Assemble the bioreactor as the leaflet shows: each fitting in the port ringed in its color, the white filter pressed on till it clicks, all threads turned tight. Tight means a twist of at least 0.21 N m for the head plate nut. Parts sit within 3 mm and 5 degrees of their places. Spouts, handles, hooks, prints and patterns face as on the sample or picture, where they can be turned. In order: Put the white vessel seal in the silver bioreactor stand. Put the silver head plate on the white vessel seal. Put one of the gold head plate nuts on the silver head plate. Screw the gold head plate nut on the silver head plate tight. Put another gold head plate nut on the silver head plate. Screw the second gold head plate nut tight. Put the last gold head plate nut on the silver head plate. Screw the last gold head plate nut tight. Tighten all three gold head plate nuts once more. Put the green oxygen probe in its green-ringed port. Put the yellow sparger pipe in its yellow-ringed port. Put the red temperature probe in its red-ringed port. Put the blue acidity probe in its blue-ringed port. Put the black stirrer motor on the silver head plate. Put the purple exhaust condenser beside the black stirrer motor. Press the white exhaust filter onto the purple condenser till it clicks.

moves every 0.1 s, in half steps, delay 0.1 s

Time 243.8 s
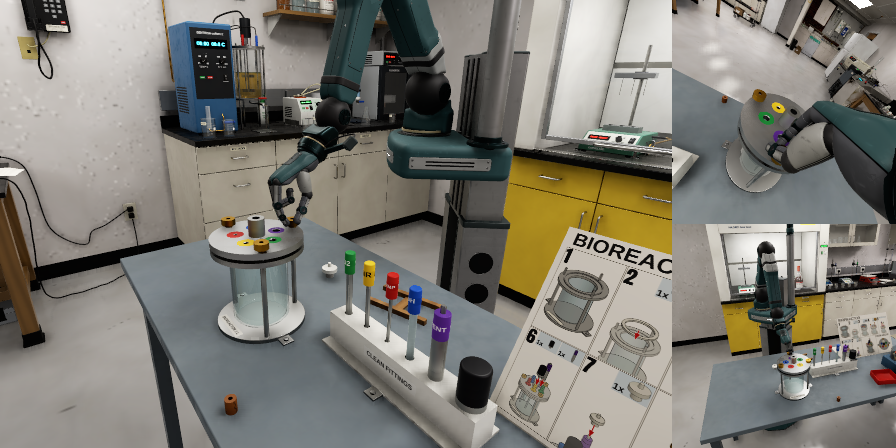C521 R476570440507597477410496456000t529552615i517557624m506545563e523440492

R505498522489514495500t490501502i504474487
R508498519496508497500i504476487
hold
Rt492499501
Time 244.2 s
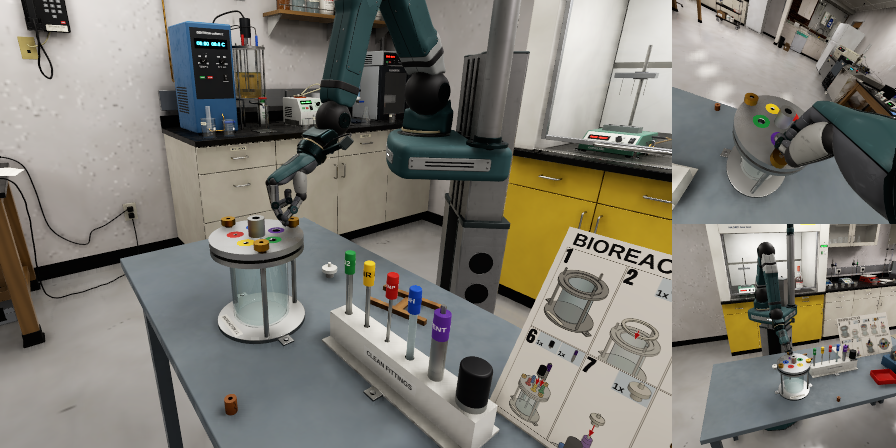C521 R476570440507595470407496464000t526558613i517555624m506545563e521440492

hold
R503498506500500500500
hold
Rt493502500i504475488
Rt493502499i504476488
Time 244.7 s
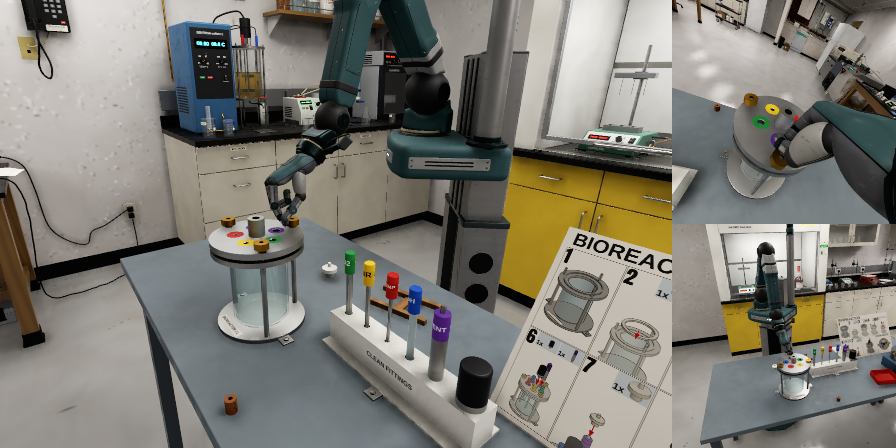C521 R475570440507595470407496464000t526557613i517553623m506545563e521441492

R505496509
R505498507500500500500t493499500i503480491m500501498
R505498507t492493503i501487495m500501497
R502498504t491486505i499494499
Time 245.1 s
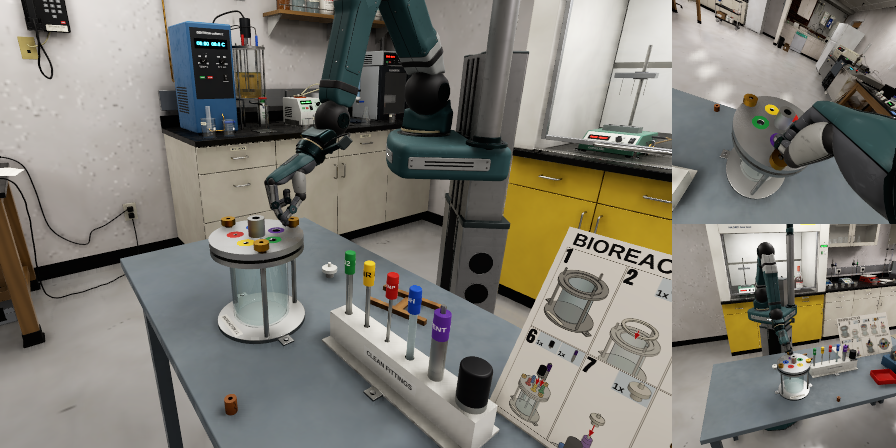C521 R475570440507595470407495464000t527556614i517552624m506545562e521441492

Rt491480507i498502502m500501498
Rt491481506i498504502m500500502
Rt492485505m500499505
R502504504t494489505i499500500m500498506
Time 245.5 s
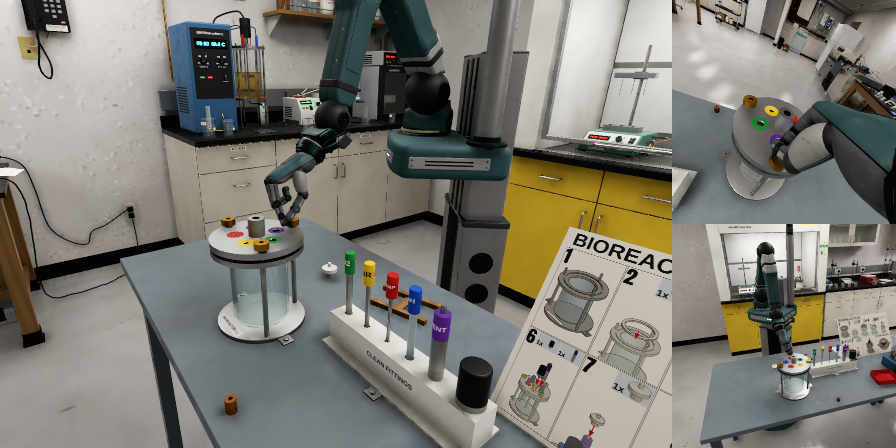C521 R475569440507595469407495464000t524547616i516555626m506546560e521440492

Rt494490505m500499505
Rt493491505m500499503
Rt493489505i499501500m500500502
Rt493483506i499509501m500501503
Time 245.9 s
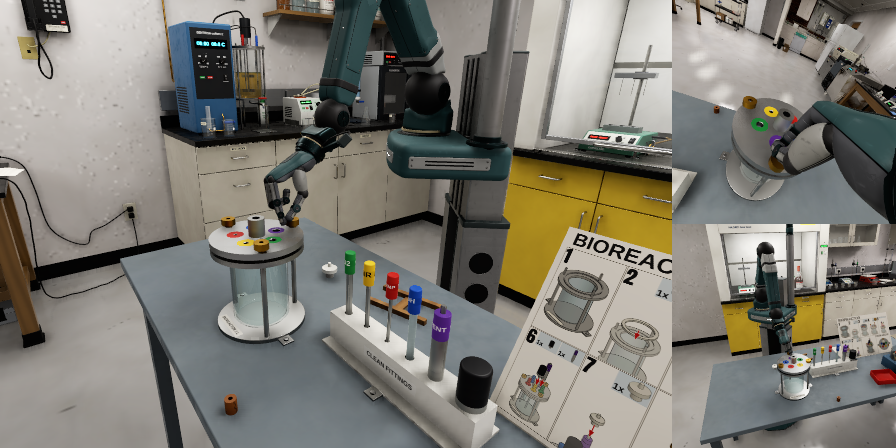C521 R475569439507595469407495464000t523546617i516556627m506544567e522440492

Rt493477506i499515500m500500504
Rt493475506i499515500m500500504
Rt491472506
Rt489469507m500500502
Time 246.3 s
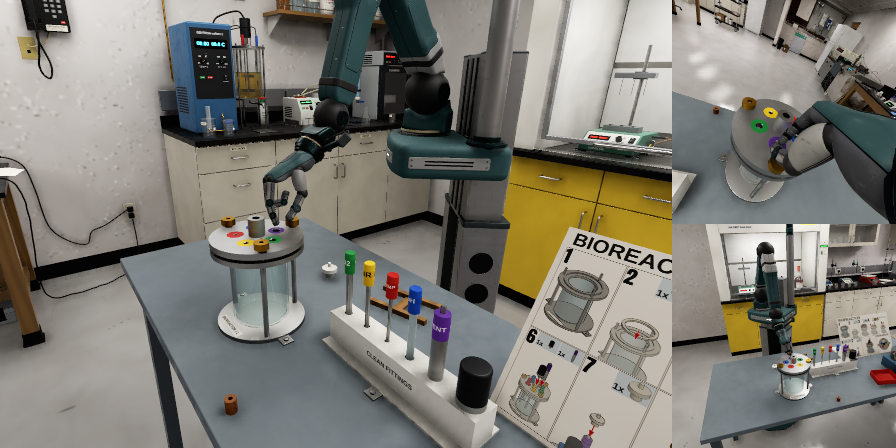C521 R474569439507595469407495464001t523542618i515571627m506544571e522440492

Rt487465507m500500502
Rt486462506
Rt485462504m500500502
Rt484461503
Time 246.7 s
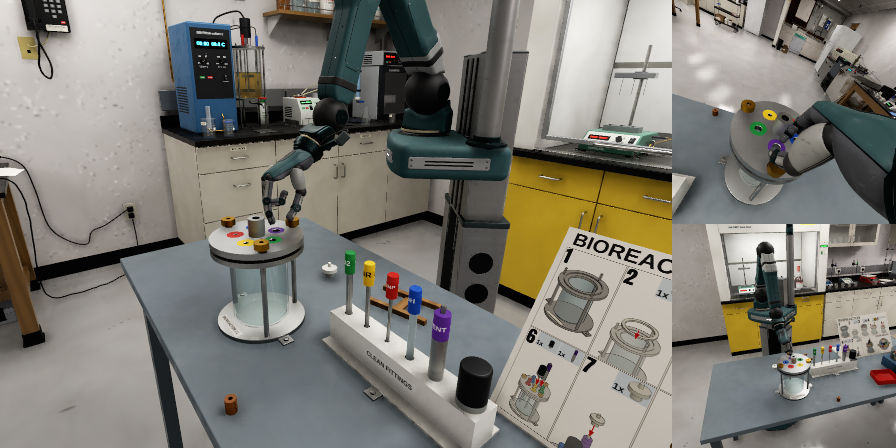C521 R474568439506595468407494464006t521538621i515573627m506544573e522440492

Rt483460502
Rt482458502
Rt482457501
Rt481456500
Rt480454499
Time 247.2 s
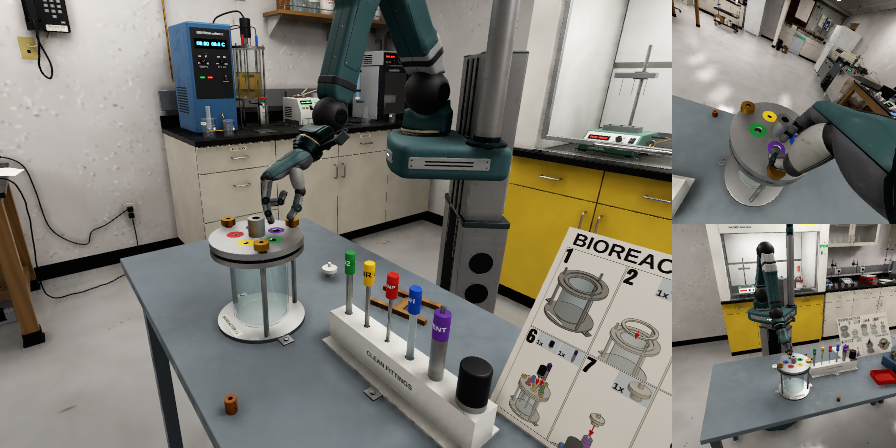C521 R473567438506595468407494465009t520534621i515573627m506544574e522440493

hold
Rt479455498
Rt478456498
Rt478457498
Rt478459498
Rt478461498
R518510518t478462498
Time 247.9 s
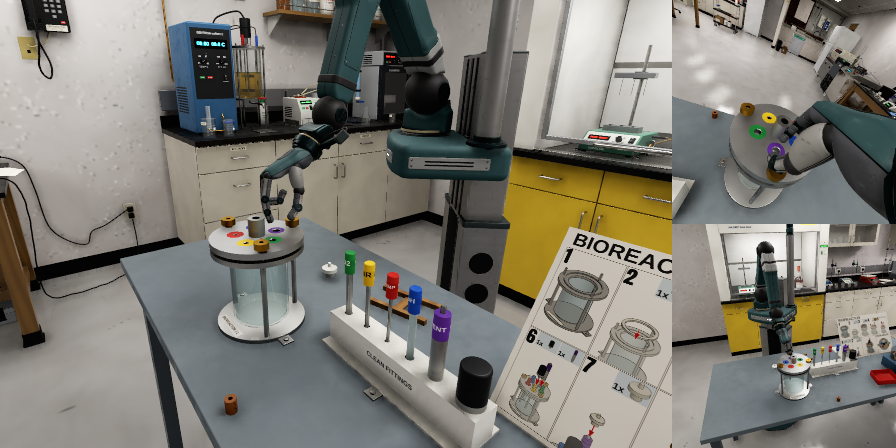C521 R473567438506594468407494465011t519532623i515573627m506544574e522440493

R521492520t477463498
R513474506504492503500t483471497
R496448484505486509500t507508501
R495452474509480511500t516521503
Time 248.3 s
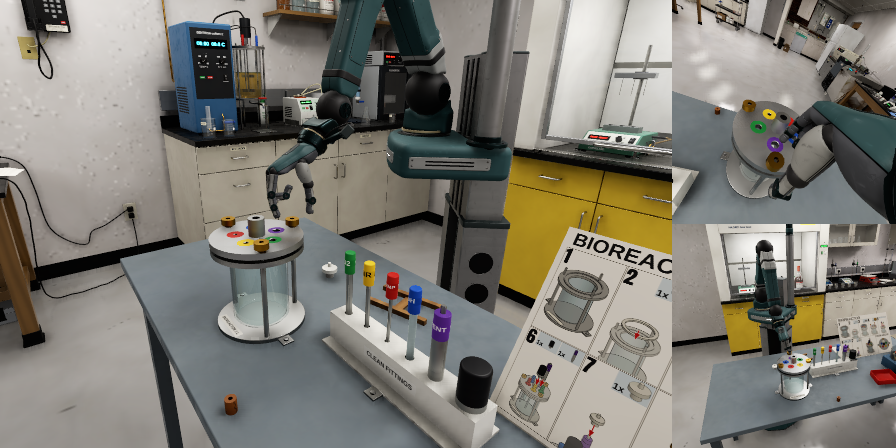C521 R476562440506595471408494461045t497498621i515573627m506544574e528436497

R494470470512476513500t516521503
R492488467514474514500
R491496463516472514500
R493502465514472514500
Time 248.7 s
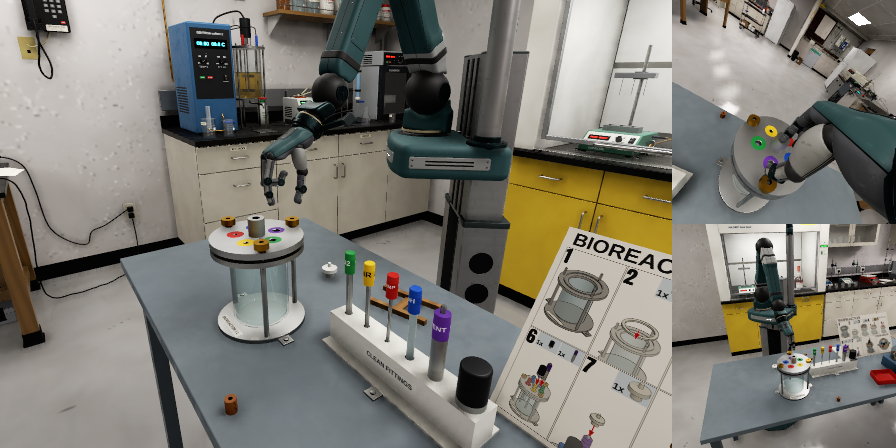C521 R474557434502598479416490447024t514519625i515573627m506544574e529435497

R496506466514474514500
R496506466514474514500
R494506467514474514500
R494506467514474514500
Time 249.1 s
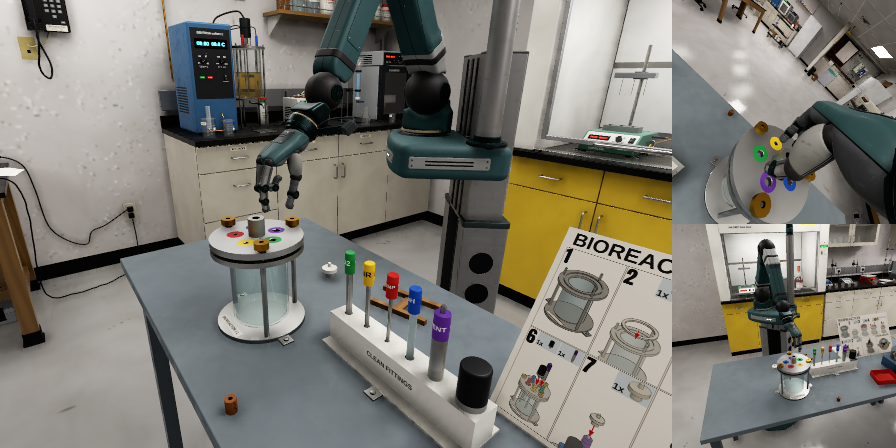C521 R472558427494599490430489429023t515521625i515573627m506544574e528437493

R496508466514474514500
R496506466514474514500
R496508466514474514500
R496510466514474514500
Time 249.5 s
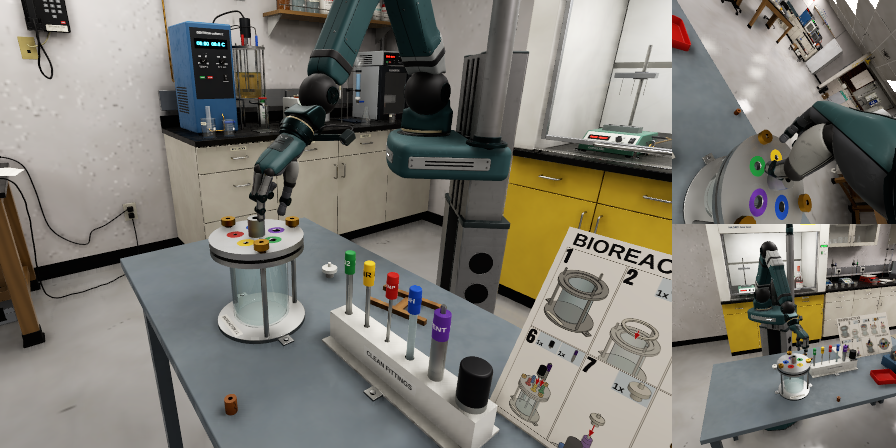C521 R470559420485599499447491416023t515521625i515573627m506544574e526440488

R494512469512474515500
R494522470512476515500
R497536476509480511500
R500540484505488507500
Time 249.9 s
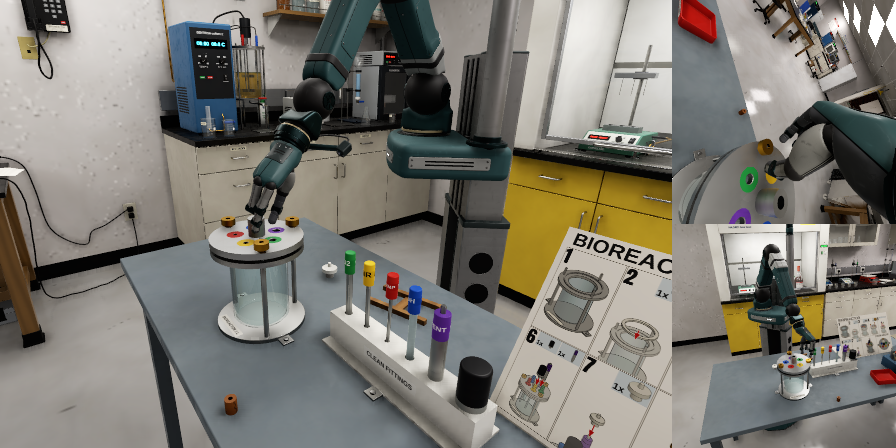C521 R468562414473596505465495406023t515521625i515573627m506544574e524444483

R501536494
R500522500
R500508502500500500500
hold
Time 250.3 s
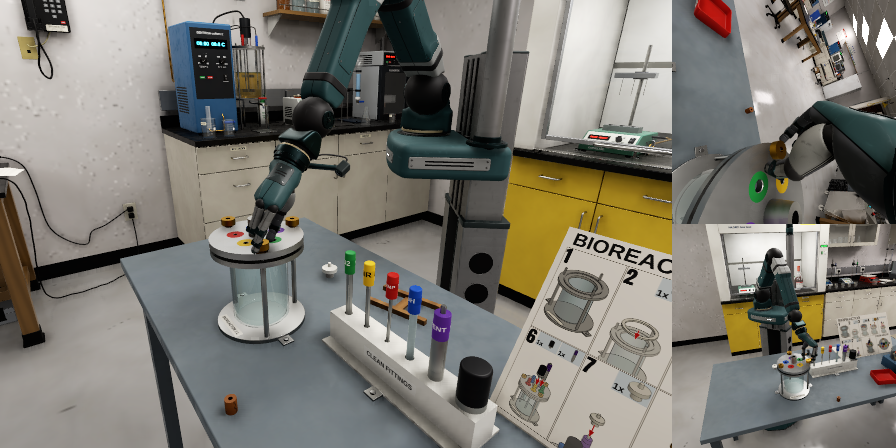C521 R468570412470595506471496404023t515521625i515573627m506544574e521448479

hold
R500500500
Rt500505500i500492500
Rt500506500i500488500
Rt500506500i500488500
Rt500507499i500494499
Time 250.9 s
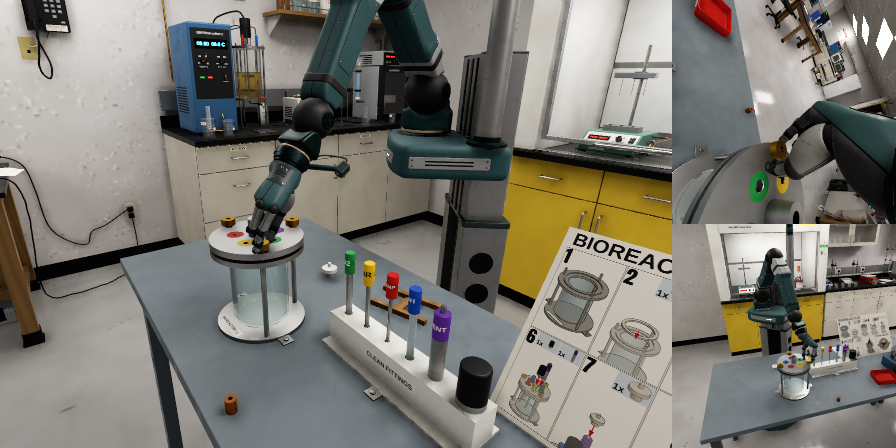C521 R468570412470595506471496404017t515524625i514569627m506544574e521449478

Rt500506500
Rt500505500
Rt500503499i502485498
Rt501515495i504472492m500499497
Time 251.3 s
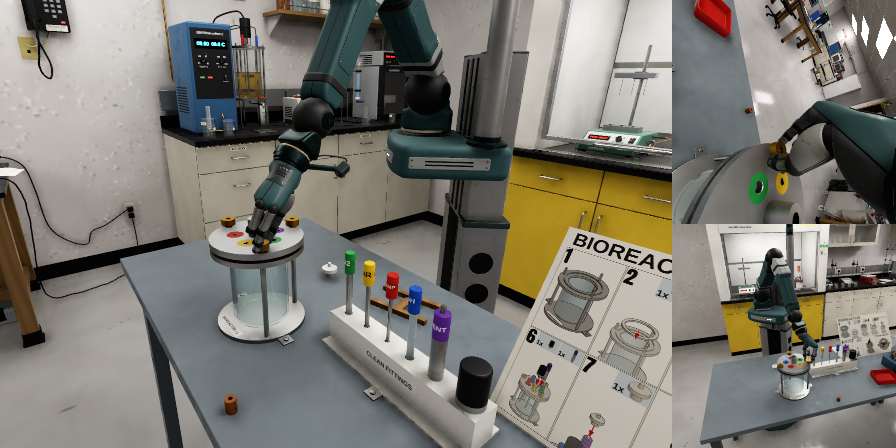C521 R468570411470595506471496404011t515530625i514568627m506544574e521449478

Rt503526489i507461484
Rt504532486i509458479m500500497
Rm500500497
Ri508460480m500500497
Rt504532486m500500497
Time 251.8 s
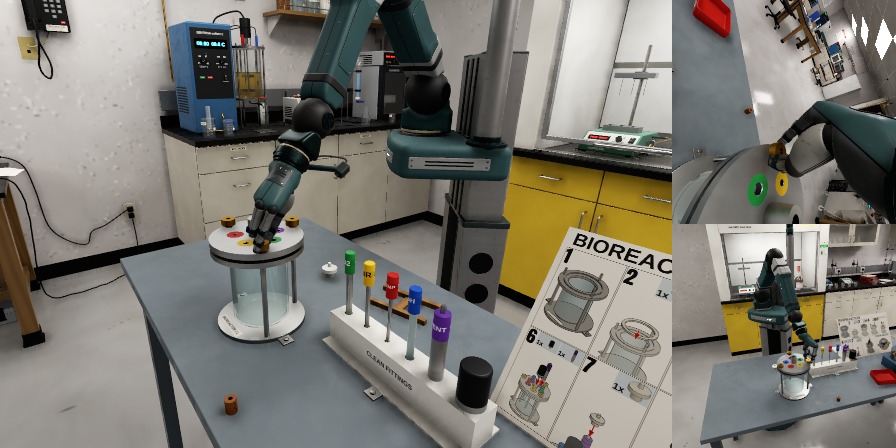C521 R468570411470595505471496404009t515530624i515564627m507544570e521449478

Rm500500497
hold
Rm500500497
hold
Rm500500497
R499502504499504496500
R496502501499510490500
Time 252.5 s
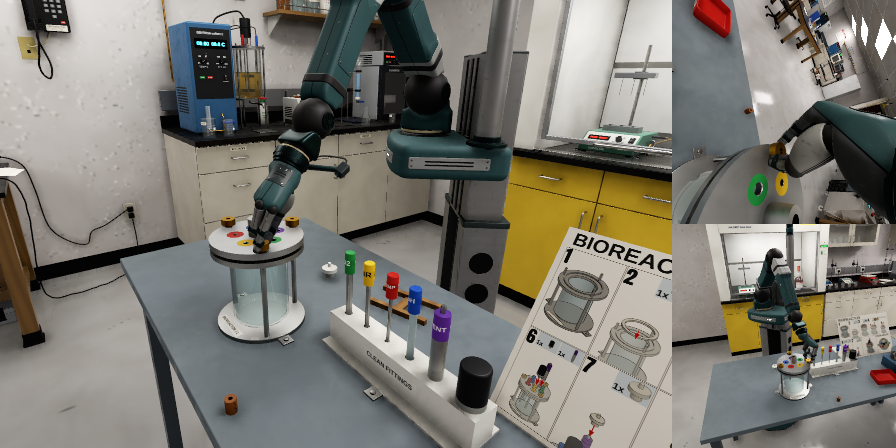C521 R468570411471595505470496405009t515530624i515564627m507544564e521449478

R496502501496516486500m500501498
R496502502494520485500
R496502502494522485500
R494502503494522485500t507534486i507463482
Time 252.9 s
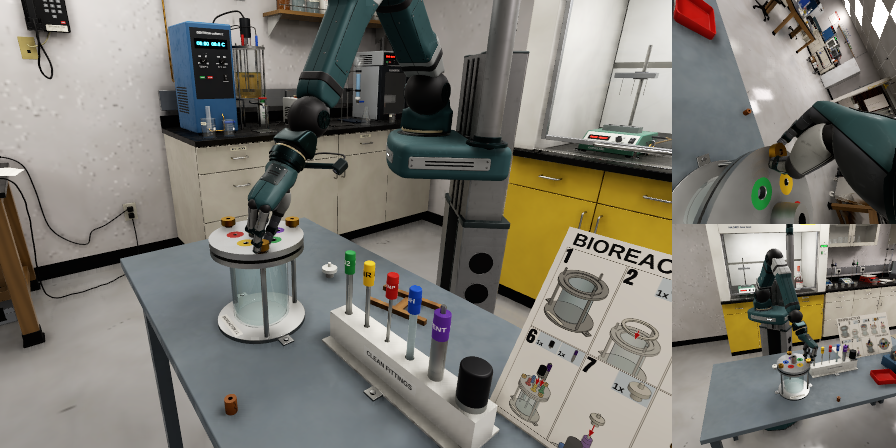C521 R468570410482598504457496410010t512528624i516562627m507545562e520449478

R495502505494520487500
R497502504495516489500
R497502504t510534486
R497502504500504498500
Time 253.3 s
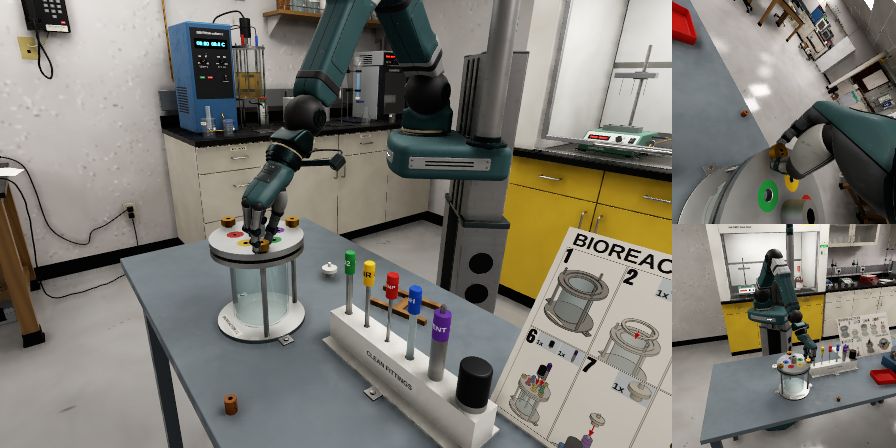C521 R468570410489599502448496415010t510528624i516562627m507545562e520449478

hold
Rt512534486
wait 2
Rt508522493i503477491
Rt501504499i500496499
Rt500498500i500502500
Rt500497500i500504500
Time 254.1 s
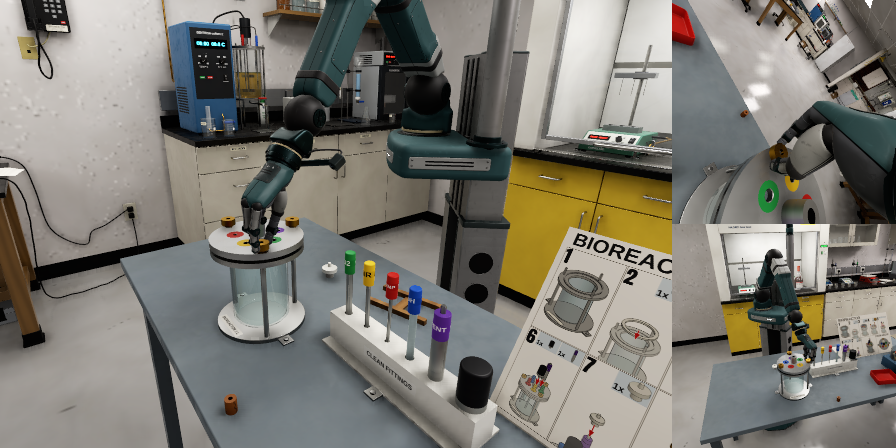C521 R468570410490599502447496415012t510527624i515563627m507545562e520449478

Rt501493500i500509499m500500502
Rt503490500i500511498
Rt504496500i500508498m500498507
Rt503500500i499502499m500498508
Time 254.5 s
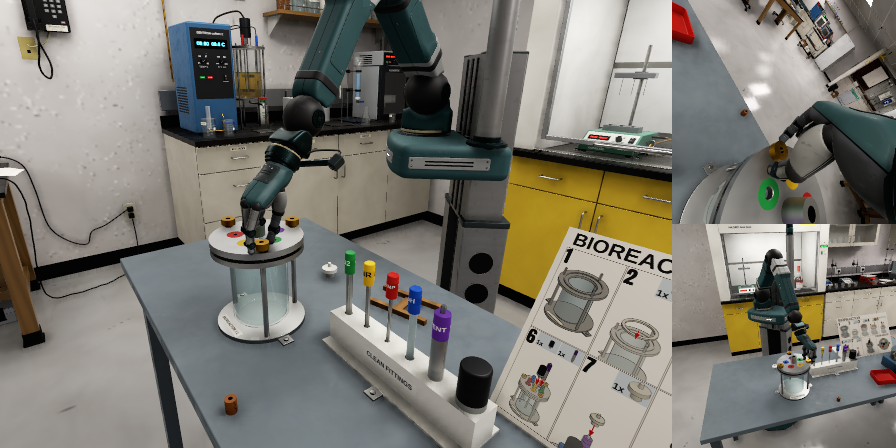C521 R467570411490599502447497415025t512519624i516573626m507545564e519449479

Rt502503500i499498500m500499508
Ri500497500
Rt501501500m499501503
hold
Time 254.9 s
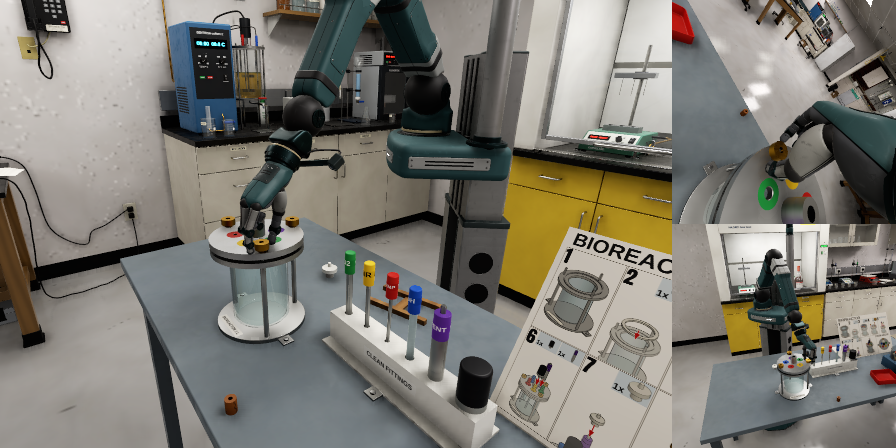C521 R467570411490599502447497415021t514521624i515573625m507543573e519449479

hold
Rt501504500i500496500
hold
Rt500504500
Rt500504500i500496500
Rt500504500i500496500
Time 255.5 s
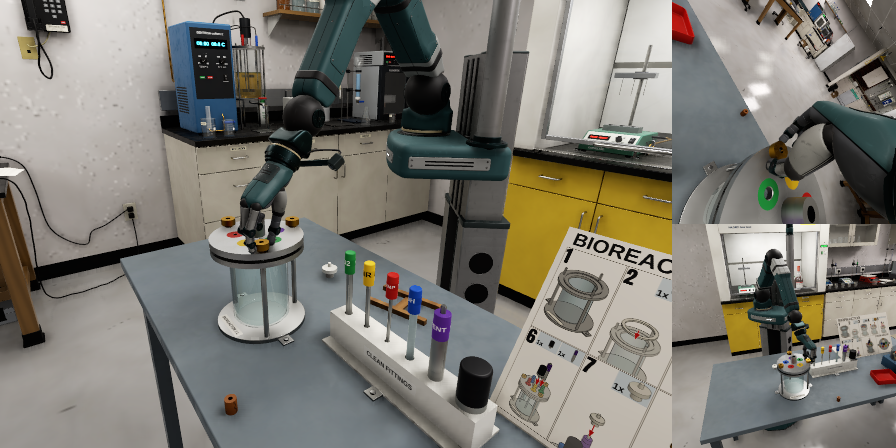C521 R467570411490599502447497415016t515525624i516569625m506544574e519449479

Rt500504500i500496500
Rt499500500i499500500
Rt501510497i501490497m500500499
Rt502522493i503478493m500500497
Rt503533487i505469487
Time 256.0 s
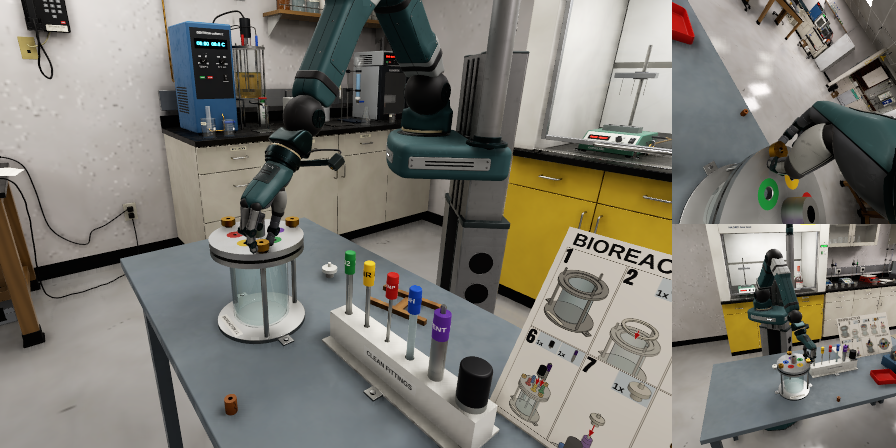C521 R467570411490599502447497415012t515528624i515566625m506544573e519449479

Rm500500497
Rm500500497
R500500500498502498500t502525491i502478491m500500497
R498500500498506496500t503527490i503475490m500500497
R496498502495512493500t503530488i504472488m500500497
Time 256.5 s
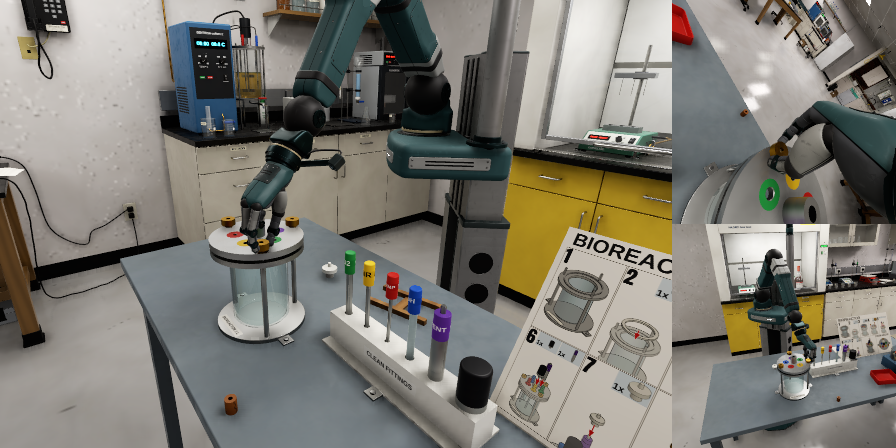C521 R468570411491600502446496416010t515529624i516564625m506544568e519449478

R496498502493518489500t503532487i504471487m500500497
R496500502491520489500t504532487m500500497
R495500505491520489500i503471487m501500497
R493500507488522487500t503530487m500501498
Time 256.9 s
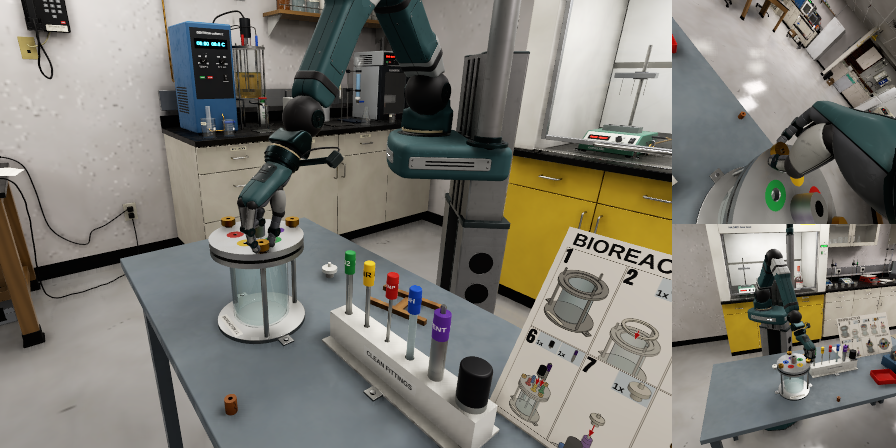C521 R468570410499600496434497425008t516531624i517564625m506544564e519449479

R493500507488522487500
R491498509489520489500
R491498511491518491500
R491500511493514493500
